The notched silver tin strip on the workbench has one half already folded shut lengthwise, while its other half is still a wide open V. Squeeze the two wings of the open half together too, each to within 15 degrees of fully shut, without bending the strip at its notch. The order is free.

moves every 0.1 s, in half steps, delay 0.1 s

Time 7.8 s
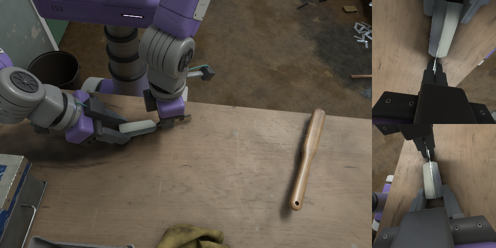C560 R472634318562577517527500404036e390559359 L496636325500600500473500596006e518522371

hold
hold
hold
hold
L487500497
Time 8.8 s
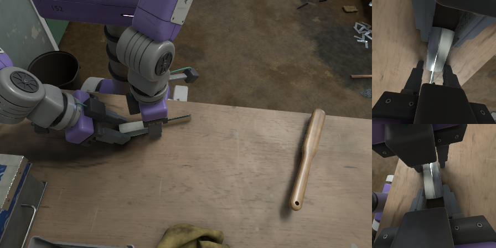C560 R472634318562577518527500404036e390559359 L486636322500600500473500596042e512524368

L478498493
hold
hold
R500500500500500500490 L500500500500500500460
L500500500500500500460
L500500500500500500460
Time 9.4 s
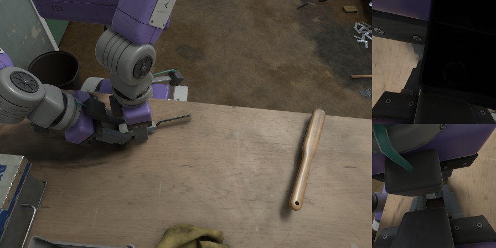C560 R472634318562577518527500404036e390559359 L480636321500600500473500596042e509525366

hold
L500500500500500500461
hold
L500500500
hold
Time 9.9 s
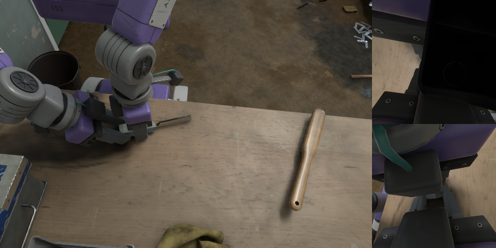C560 R472634318562577517527500404034e390559359 L480636321500600500473500596032e509525366

R500500500500500500490
R500500500500500500490
R500502500500500500490
R500502500500500500490
R498506502500500500490
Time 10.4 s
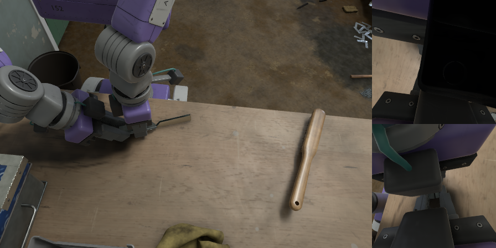C560 R472633318562577517527500404022e390559359 L480635321500600500473500596021e509524367

R498506502500500500490 L500508502
R498508502502498502492
R498508502502498502493
R500508502500500502494
R500508502500500502495
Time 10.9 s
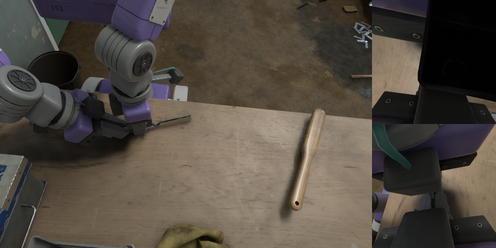C560 R472633318562576517527499404010e389559359 L480634321500600499473501596009e509524367

R500508500500500502495
hold
hold
hold
hold
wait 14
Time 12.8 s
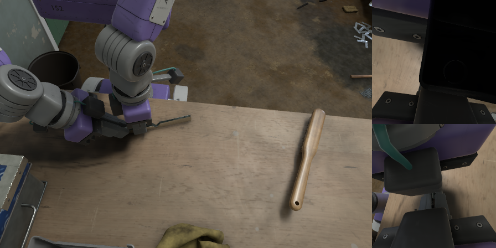C560 R472633318562576517527499404009e389559359 L480634321500600499473500596009e509524367

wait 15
R500508500
hold
hold
hold
hold
hold
hold
hold
hold
hold
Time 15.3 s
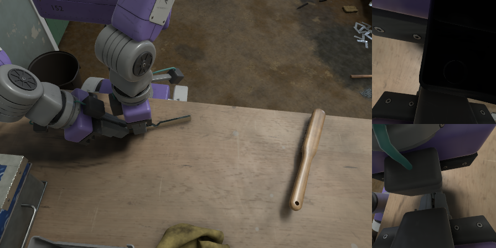C560 R472633318562577517527499404009e389559359 L480634321500600499473500596009e509524367

hold
hold
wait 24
R500508500502500500525
hold
R500508500500500502500
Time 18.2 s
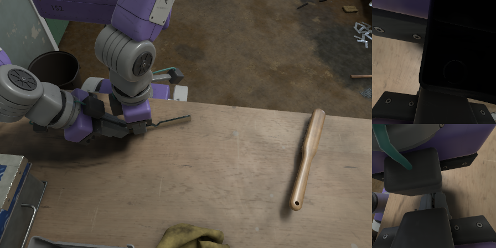C560 R472633318562576517527500404009e389559359 L480634321500600500473500596008e509524367

hold
hold
hold
R498498498 L500508500
R485480495 L500498500
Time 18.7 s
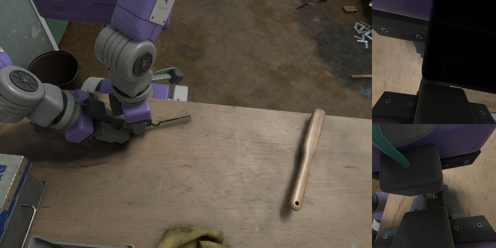C560 R472634319562577517527500404034e390559359 L480634321499600500473500596008e509524367

R472456494 L502486500
R462430496 L505480497500492500500
R459412501 L513482493500484500500
R464408506 L527486484500474500500
R474414510 L536488476500466500500
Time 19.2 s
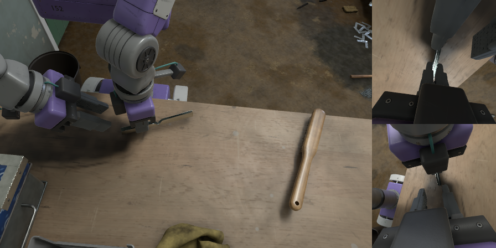C560 R463617318562577517527500404034e383550362 L482631320500600500465500594008e510522368

R482434510 L539492473500464500500
R489458507 L539494475500464500500
R495482503 L539496475500464500500
L539496473500464498500
L541498472500464498500e513514493
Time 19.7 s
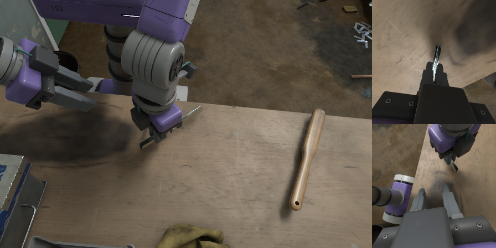C560 R460604320562577517527500404034e379540367 L493629312500600500435500576008e512523368

L539498473500464500500
L539500473500464500500
L539500473500464500500
L539502473500464500500
L541504474500464500500
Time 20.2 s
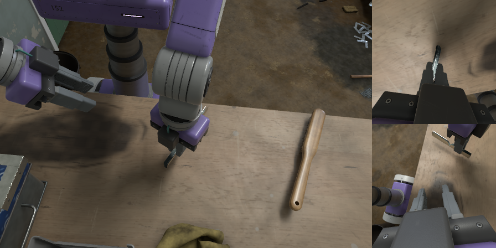C560 R460604320562577517527500404034e379540367 L503628305500600500413500550008e515527366

L541504474500464500500
L539506473498464500500
L537510473498462498500
L536516476500464498500
L527518482500472500500
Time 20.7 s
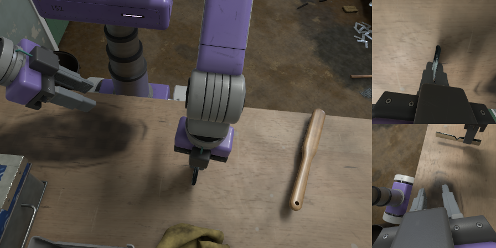C560 R460604320562577517527500404034e379540367 L514630298500600500402500517008e516533363

L516518490500480500500
L505514497
L500512500500496500500
hold
hold
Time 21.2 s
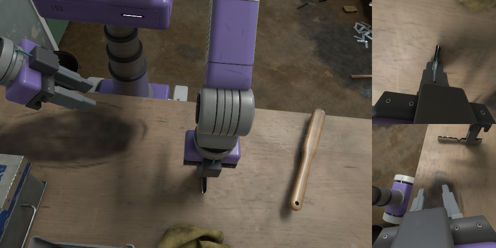C560 R460604320562577517527500404034e379540367 L517634296500600500400500504008e516538361

hold
L500502500500500500528
hold
hold
hold
hold
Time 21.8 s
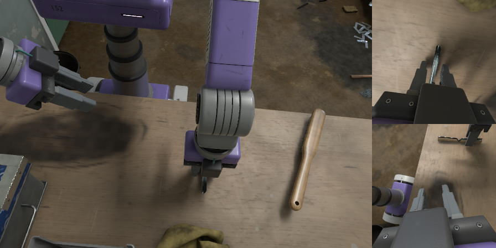C560 R460605320562577517527500404034e379540367 L517635296500600500400500504036e516538361

hold
L500490500
L500472500
L501450504
L500430508
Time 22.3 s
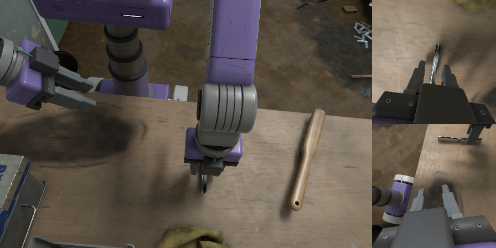C560 R460605320562577518527500404034e379540367 L517630296500600500400500504036e516537362

L500418510
L499416515
L500428518
L500444518
L501466512
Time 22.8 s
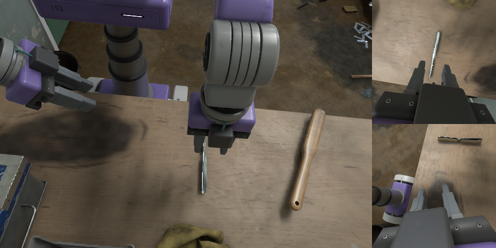C560 R460604320562577517527500404034e379540367 L517610300500600499400500504036e517524369

L501486504
hold
hold
hold
hold
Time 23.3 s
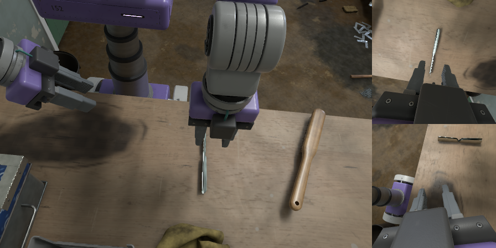C560 R460604320562577517527500404034e379540367 L517607301500600500400500505036e517522371

hold
L500500500
hold
hold
hold
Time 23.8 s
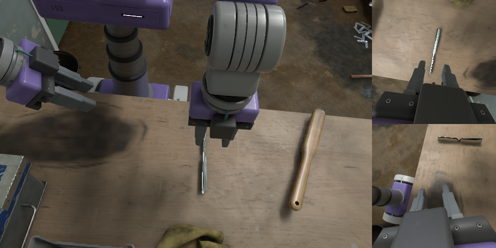C560 R460604320562577517527500404034e379540367 L517607301500600500400500504036e517522371

done
